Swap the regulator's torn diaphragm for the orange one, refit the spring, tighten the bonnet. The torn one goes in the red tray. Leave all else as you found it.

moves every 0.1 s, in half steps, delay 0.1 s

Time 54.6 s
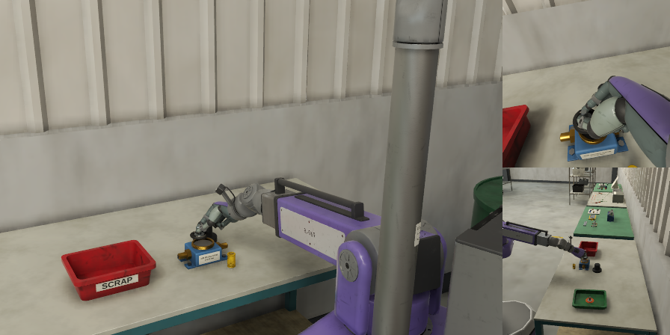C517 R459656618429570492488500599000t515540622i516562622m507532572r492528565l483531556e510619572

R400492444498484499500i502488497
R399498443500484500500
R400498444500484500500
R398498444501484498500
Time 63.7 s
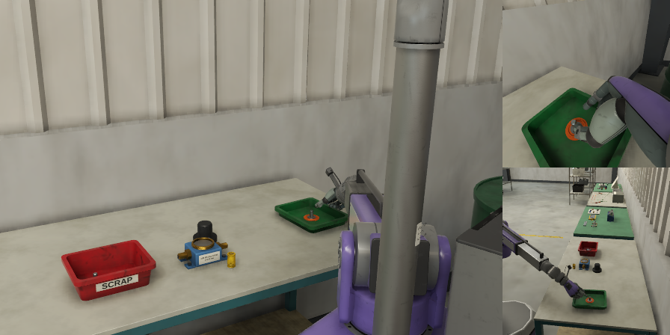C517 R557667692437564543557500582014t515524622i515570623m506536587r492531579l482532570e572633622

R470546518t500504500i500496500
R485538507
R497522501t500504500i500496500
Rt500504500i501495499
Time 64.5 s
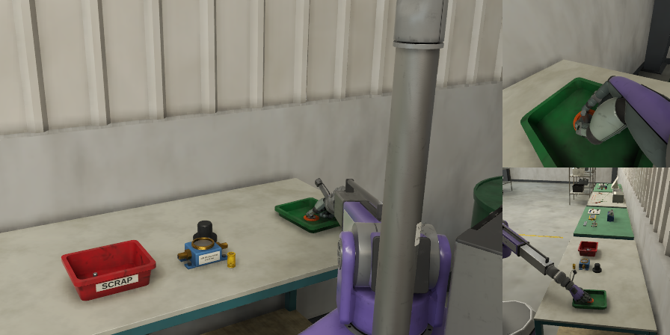C517 R552676695437564543557500582003t515531622i516562622m506536587r492531579l482532570e568640625

Rt499504500i499503501
Rt500504500
Rt500504500i501497500
Rt500504500i501495499
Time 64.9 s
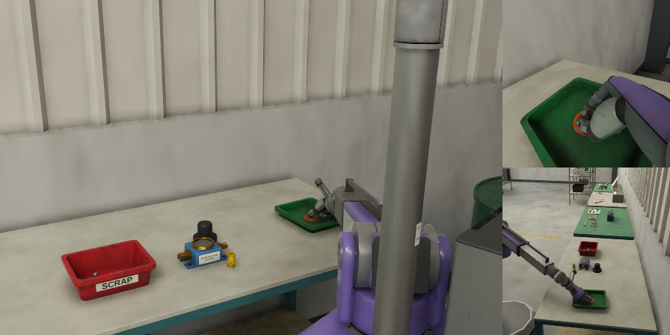C517 R552676695437564543557500582000t515536622i515566623m506536587r492531579l482532570e568640625

Rt500504500
Rt500504500i499500500
Rt501503498i500499500m500500499r500500499l500500499
R499488497t500505497i500496499m500498496r500499496l501499497
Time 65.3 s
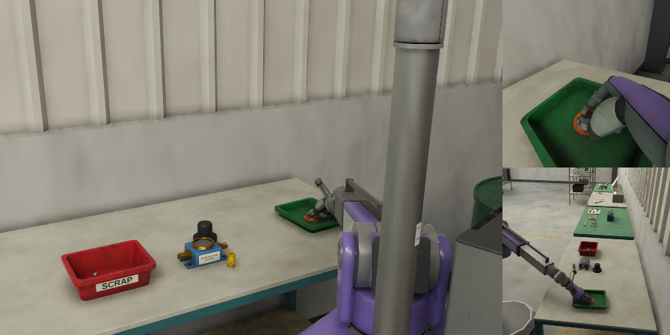C517 R552676695437564543557500582000t515539622i516564622m506536587r492531579l482532570e568640625

R499470497500498500500t500504498l501499496
R493444493500494500500t500505499i501494499m500498496r500499496l501499496
R483422486500490500500m501498496r500499496l501499496
R468412473500488500500t501506498m501498496r500499496l501500497
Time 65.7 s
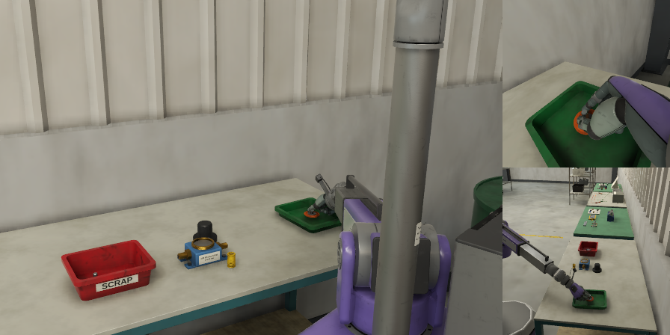C517 R551669694436564542555500584000t515539622i516562622m506535584r492530575l483531566e568632624

R450418456500488500500t501507497i501494499m500498496r500499496l501500497
R431434441502486501500t501509497i501494499m500498496r500499496l501500497
R420456433502486501500t500510496i501492498m500499496r500499496l501500497
R413478428500486500500t501512496i501491498m500499496r500499496l501500497
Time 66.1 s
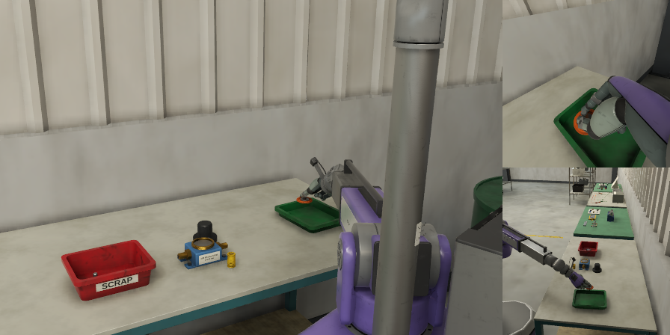C517 R541654685433564536547500588000t516539622i516561622m506533580r492529570l483531561e561621615

R411490424500486500500t501513495i502490497m500499496r500499496l500500497
R411496424500486500500i501489497m500499496r500500496
R411498424500486500500t501514495i502487497m501499496l500500498
R411500424499486502500m501499496r500500497
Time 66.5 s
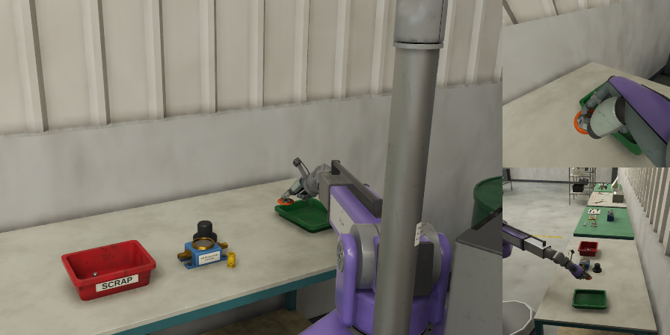C517 R523653671430565530540500592000t515540622i516561622m506533577r492528566l483531558e550620603

R411500424499484502500m500499496r500500497
R413498426500484500500
R411498424500486500500t502515494i501489497m500500496
R411498424500486500500
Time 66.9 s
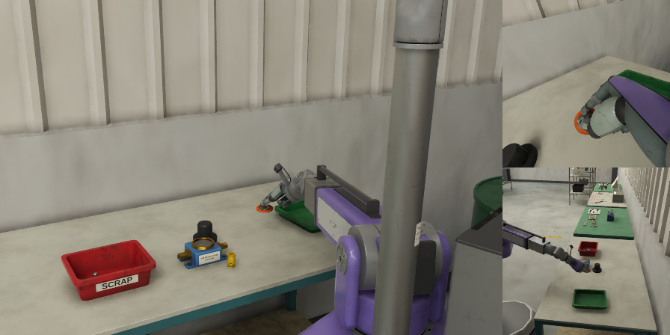C517 R506653656427565523531500595000t515539622i517560622m507532573r492528564l483531556e538620591

R413498426499486502500
R413498426499486502500
R413498426499486502500
R412498427500486500500t502514495i501492498m500500499
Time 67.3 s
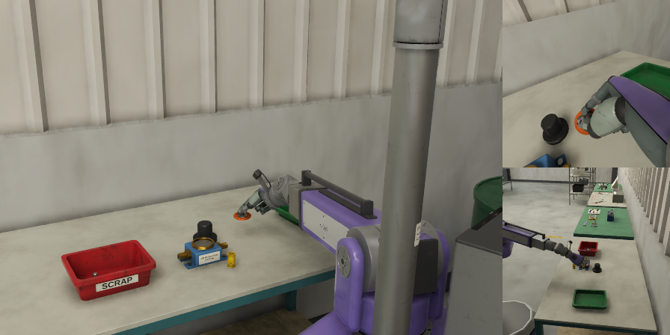C517 R488653641425564517522500597000t515539622i516560622m507533571r492528564l483531556e527620580

R412498427500486500500t502512495i501493498
R415506429500486500500t502511496i501494499
R423518432500484500500t502512495i501492498
R440532449499486502500t502513495i501491498
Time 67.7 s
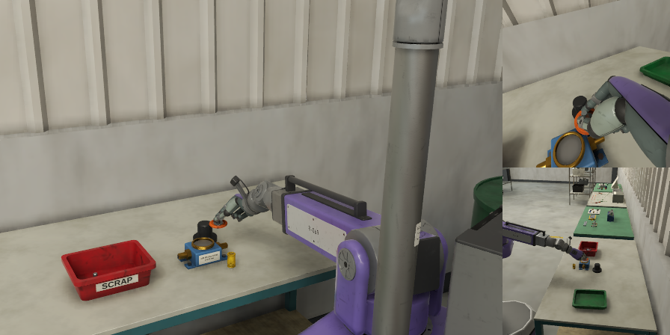C517 R471654627425565510514500599000t515540622i516561622m507533570r492528564l483531556e516621570

R465544469499488502500t503514494i502489497
R486538488t502514494i502487497
R499520497500496500500
hold
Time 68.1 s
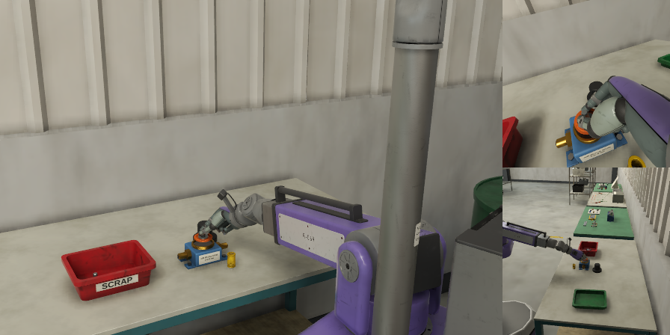C517 R464661621424564505507500600000t515540622i516561622m507533570r492528564l483531556e514627569

hold
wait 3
R502500501
hold
hold
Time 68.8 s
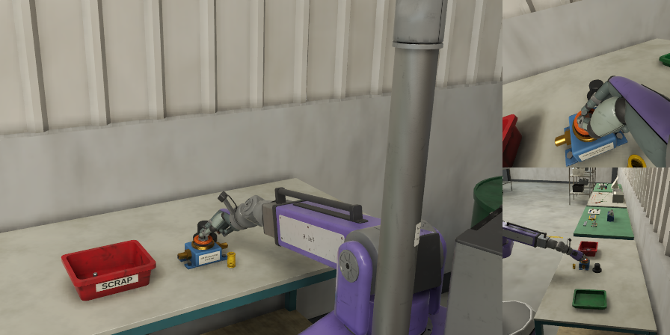C517 R465662621424564505506500600000t515540622i516560622m507533570r492528564l483531556e514627569

R503498499
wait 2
R499500502491500499500
R498500503482500498500
R498500503
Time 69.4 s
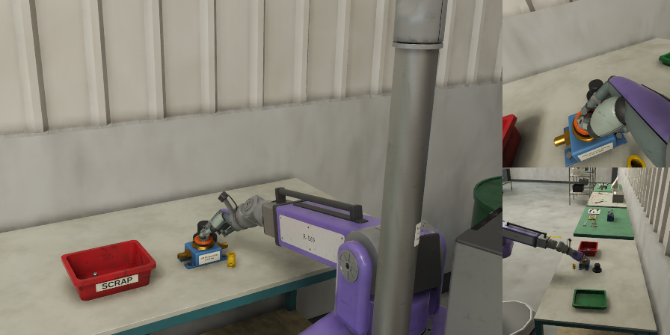C517 R465662622424565502506504600000t515540622i516560622m507533570r492528564l483531556e514626571

R500502500
R501504498
R501504498
R502504501
